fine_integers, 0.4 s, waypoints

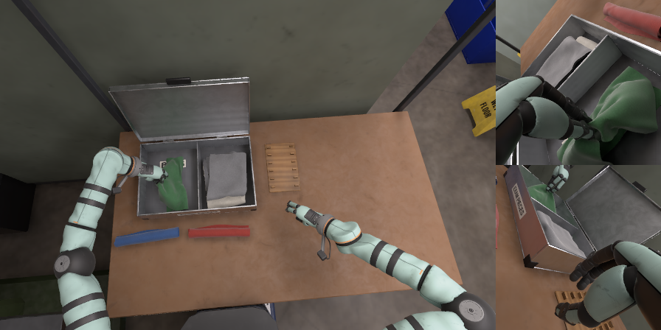R 455 -240 962, 24 24 -94, 67 66 34, 28, tips 13 19 104, 18 60 105, 3 59 105. L 615 204 941, 0 0 -100, 0 100 0, 0, tips 12 -34 106, 17 -44 106, 3 -42 106. Base. Camera 298 -72 1891, 34 -3 -94, -9 -100 0
45550,-24020,96193,11476,27389,4814,2843,1263,1869,10443,1781,6017,10490,329,5926,10525,61530,20360,94097,-50,31396,6,0,1196,-3436,10586,1721,-4401,10601,334,-4184,10579,0,0,0

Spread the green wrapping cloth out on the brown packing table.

45550,-24059,96194,11471,27387,4826,2886,1230,1807,10419,1789,6048,10497,327,5920,10528,61517,19055,96395,-37,31412,-18,0,1346,-4994,10091,1649,-3312,10208,378,-3719,10319,1,21,0
